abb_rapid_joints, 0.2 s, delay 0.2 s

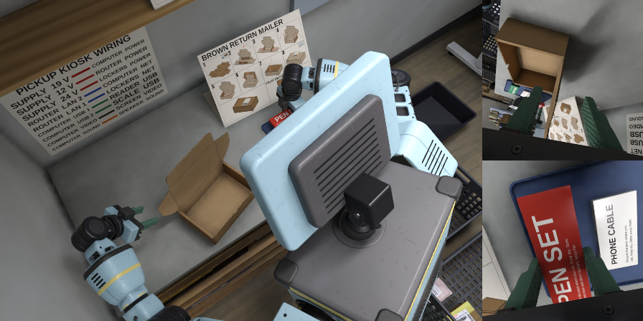R joints 54 65 -48 92 71 -84 -45, 444 -464 865, 1 1 -100, -91 41 0, 49. L joints 80 24 -44 59 93 -93 -69, 592 152 1007, -10 -66 -74, 99 -10 -5, 50. Torso joints 483. Base. Camera 67 326 2134, 30 -37 -88, -84 -53 -6
T_ROB_R: MoveAbsJ [54.2,65.2,-47.9,92.2,70.8,-84.0,-45.2], vmax, fine, tool0;
T_ROB_R: g_MoveTo 49.1;
T_ROB_L: MoveAbsJ [79.6,24.5,-44.5,58.8,92.6,-92.8,-69.0], vmax, fine, tool0;
T_ROB_L: g_MoveTo 50.0;
Set_torso [483.3];
Set_base [0.0,0.0,0.0];

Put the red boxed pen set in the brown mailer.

T_ROB_R: MoveAbsJ [57.0,64.2,-49.7,95.4,70.8,-86.3,-42.0], vmax, fine, tool0;
T_ROB_R: g_MoveTo 40.3;
T_ROB_L: MoveAbsJ [79.6,24.5,-44.4,58.8,92.6,-92.8,-69.0], vmax, fine, tool0;
Set_base [0.0,-0.1,0.0];
